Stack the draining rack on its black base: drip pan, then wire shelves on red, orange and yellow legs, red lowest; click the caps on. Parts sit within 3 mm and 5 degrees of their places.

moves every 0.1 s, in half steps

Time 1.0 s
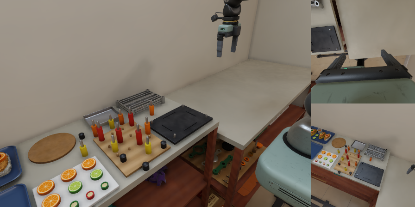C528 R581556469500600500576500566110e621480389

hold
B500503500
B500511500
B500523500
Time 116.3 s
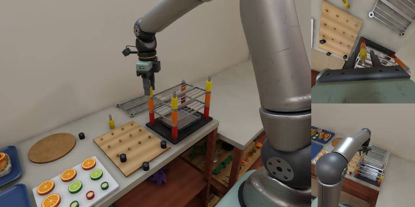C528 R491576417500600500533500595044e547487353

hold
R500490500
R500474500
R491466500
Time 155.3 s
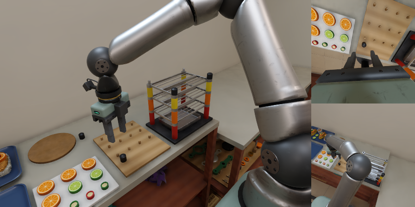C528 R466592364501600500548500588045e550498376

R497584499e471526523
R500560500e479518517
R502532499
R502512499500502500500
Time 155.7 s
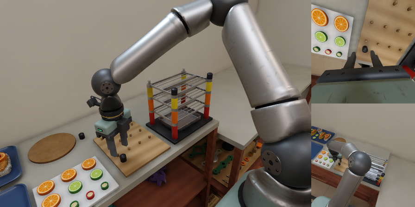C528 R466603364500600500548500588045e545502380

hold
hold
hold
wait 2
R503508505
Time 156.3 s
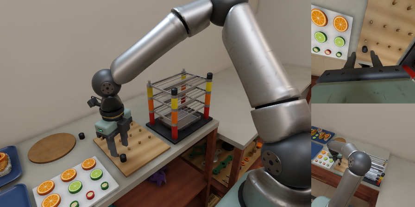C528 R466603364500600500549500587045e545502380

R507520510
R505536506
R503546501
R500542500
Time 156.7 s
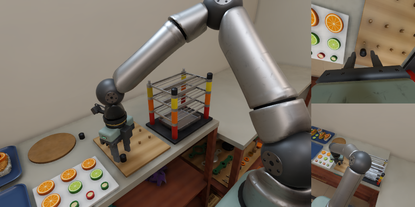C528 R467611365500600500549500587045e543504381

R500530500
R500516500
R500506500
R500502500
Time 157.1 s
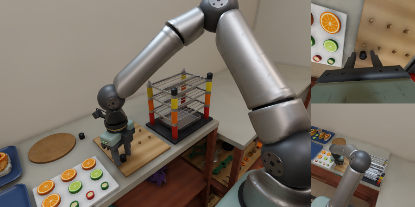C528 R467615365500600500549500587045e541506382

R500502500500500500460
R500500500500500500460
R500500500500500500473
Re503504507
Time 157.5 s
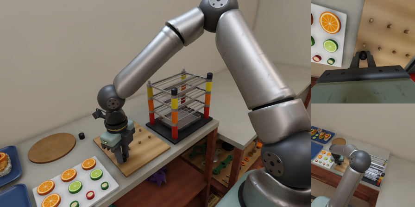C528 R467615365500600500549500587021e541506382

R500498500
R500488500
R501476502
R504460509
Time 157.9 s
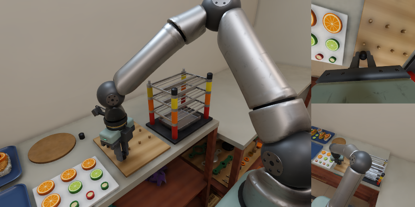C528 R468611365500600500549500587021e542505382

R509448520
R517436536500498500500e550480494
R523428553500494500500e561482498
R529426562500492500500e561484498
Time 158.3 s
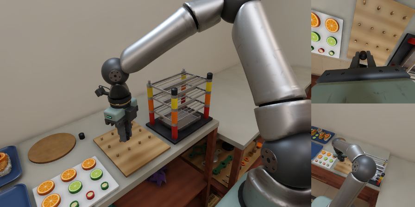C528 R472596375500600500546500589021e553501381

R530426563500494500500
R528428564500494500500
R529430566500492500500
R529432566499492498500e540498501
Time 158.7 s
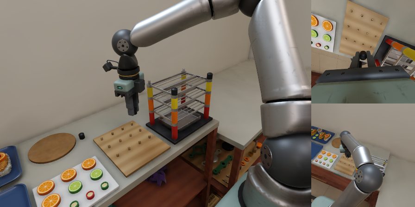C528 R478580389500600500541500591021e564498379

R531432565499492498500e535502503
R530432568500492500500e532502503
R530432568502492499500e525502501
R530432568502492499500e520504504
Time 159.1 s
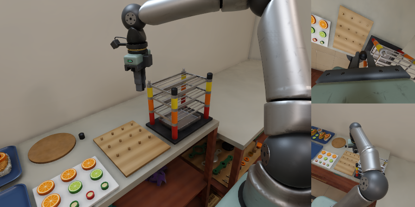C528 R485564404500600500535500594021e572498380

R529436566500494500500
R528446560500496500500
R522460547
R514480529
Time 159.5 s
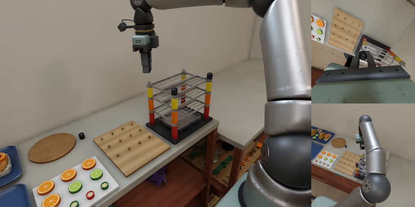C528 R491554416500600500533500594021e574499381

R505496515
hold
R500500500
hold
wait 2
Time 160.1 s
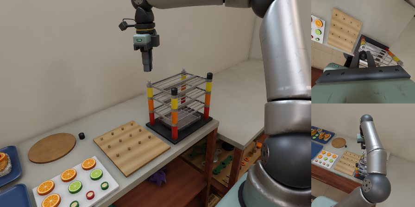C528 R491554417500600500533500594021e574499381

R500518500
R500538500
R500544500e507512514
R500540500
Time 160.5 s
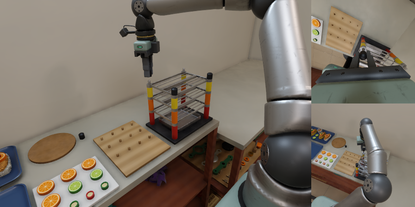C528 R491560417500600500533500594021e575501383

R501534502
R500530500
R500526500
R500524500
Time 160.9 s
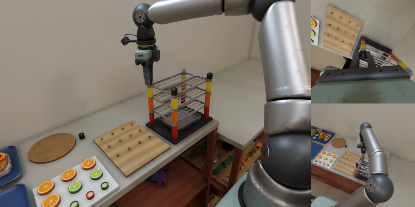C528 R491567417500600500533500594021e575502384

R500518500
R500520500
hold
hold
R503510501
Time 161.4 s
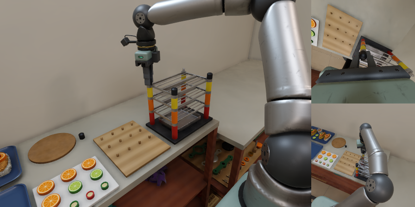C528 R491567417500600501533500594021e575502384

R502502499
hold
hold
R500500500500500500500
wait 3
R500500500500500500519
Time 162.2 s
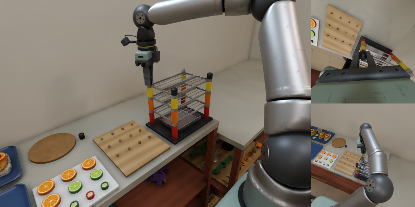C528 R491567417500600500533500594021e575502384

hold
hold
hold
hold
R500486500
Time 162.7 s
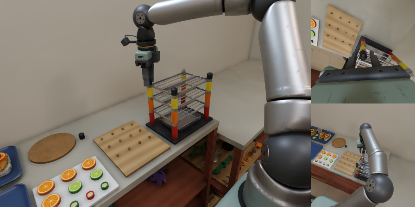C528 R491567417500600500533500594040e575502384

R498468501
R480466496499498498500
R457478489499496498500
R431504484500490500500
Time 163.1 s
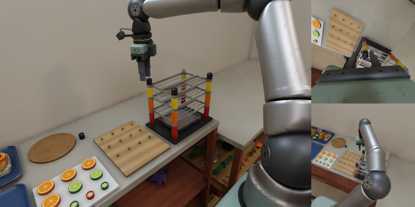C528 R486561416500600500531500595040e571501384

R415528480500482500500e433532532
R407546480500474500500e425544538
R407554482500472500504e424546531
R411556480501470502500e423546525
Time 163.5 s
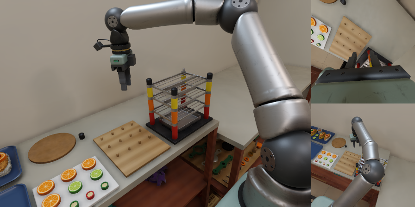C528 R467570412501600500514500599040e554510391

R411560480501470502500e422548521
R411560480501470502500e419552516
R411560480500470500500e418554508
R412560482500470500500e416556500
